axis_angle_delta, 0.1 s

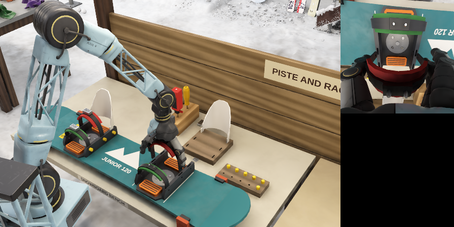R 469 -285 164, -1 1 -100, 28 96 0, 136, tips 0 -81 177, 30 95 176, 0 78 179, -30 95 176. Base. Camera -652 -810 1239, 75 33 -58, 36 -93 -6

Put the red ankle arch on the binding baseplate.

position: -0.1 0.0 -0.4; rotation: 0.40 0.91 -0.06 0.4; gripper: 12.1; thumb: 0.0 4.5 0.2; index: 0.0 0.0 0.0; middle: 0.0 -7.0 -0.7; ring: 0.0 0.0 0.0
base: 0.0 0.0 0.0
